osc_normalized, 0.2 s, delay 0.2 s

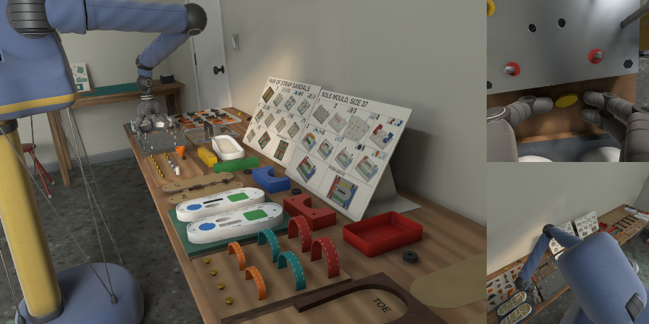R 510 132 -18, 0 0 -100, -93 36 0, 47, tips 0 -36 159, 15 34 160, -15 34 160. Base. Camera -34 -1858 474, 43 84 -32, 87 -48 -9

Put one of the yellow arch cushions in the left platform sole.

[-0.017, 0.026, 0.000, 0.000, 0.000, 0.000, 0.38, 0.000, 0.000, 0.000, 0.000, 0.000, 0.000, 0.000, 0.000, 0.000, 0.000, 0.000, 0.000]
